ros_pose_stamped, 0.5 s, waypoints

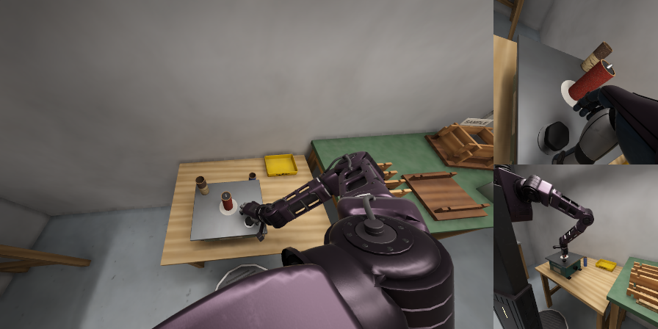R 328 -144 227, 0 0 -100, 89 45 0, 64, tips 12 1 104, 18 77 105, 3 78 105, -11 78 102, -23 77 91. Base. Head -25 53. Camera 118 -34 929, 54 -25 -80, -42 -91 0
pose: {position: {x: 0.3282, y: -0.1441, z: 0.2270}, orientation: {x: 0.525, y: 0.851, z: 0.001, w: 0.001}}
gripper: {position: 0.0643}
thumb: {thumb_x: 0.0122, thumb_y: 0.0007, thumb_z: 0.1043}
index: {index_x: 0.0179, index_y: 0.0774, index_z: 0.1051}
middle: {middle_x: 0.0033, middle_y: 0.0777, middle_z: 0.1054}
ring: {ring_x: -0.0106, ring_y: 0.0783, ring_z: 0.1025}
little: {little_x: -0.0226, little_y: 0.0773, little_z: 0.0908}
base: {forward: 0.0000, left: 0.0000, turn_left: 0.000}
head: {pan: -0.434, tilt: 0.929}

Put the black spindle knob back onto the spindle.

pose: {position: {x: 0.3280, y: -0.1448, z: 0.1905}, orientation: {x: 0.540, y: 0.842, z: 0.001, w: 0.001}}
gripper: {position: 0.0513}
thumb: {thumb_x: 0.0123, thumb_y: 0.0087, thumb_z: 0.1044}
index: {index_x: 0.0179, index_y: 0.0714, index_z: 0.1051}
middle: {middle_x: 0.0033, middle_y: 0.0731, middle_z: 0.1054}
ring: {ring_x: -0.0106, ring_y: 0.0724, ring_z: 0.1024}
little: {little_x: -0.0226, little_y: 0.0742, little_z: 0.0918}
base: {forward: 0.0000, left: 0.0001, turn_left: 0.000}
